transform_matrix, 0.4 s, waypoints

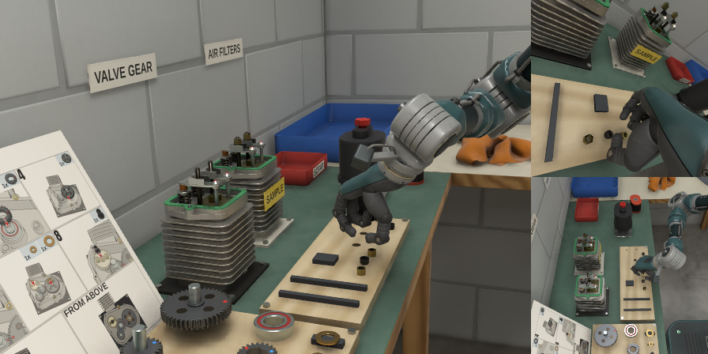R 394 -123 873, 1 -1 -100, 86 -51 1, 12, tips 17 27 106, 17 66 108, 6 43 74, -10 40 66, -21 39 60. Base. Camera 176 746 1240, 38 -88 -28, -92 -39 -5
matrix: 0.511 0.860 0.009 0.394 0.860 -0.511 -0.009 -0.123 -0.003 0.013 -1.000 0.873; gripper: 0.012; thumb: 0.017 0.027 0.106; index: 0.017 0.066 0.108; middle: 0.006 0.043 0.074; ring: -0.010 0.040 0.066; little: -0.021 0.039 0.060
base: 0.000 0.000 0.000

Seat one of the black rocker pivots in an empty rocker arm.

matrix: 0.563 0.827 0.001 0.390 0.827 -0.563 0.002 -0.126 0.003 0.000 -1.000 0.851; thumb: 0.017 0.027 0.105; index: 0.017 0.066 0.107; middle: 0.006 0.043 0.075
